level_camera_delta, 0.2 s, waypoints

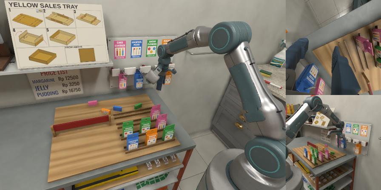R 146 543 877, -2 100 2, -37 1 -93, 68. Base. Camera 1507, 4 57 82, 100 -7 0

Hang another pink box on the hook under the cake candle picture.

R504502480499464496500
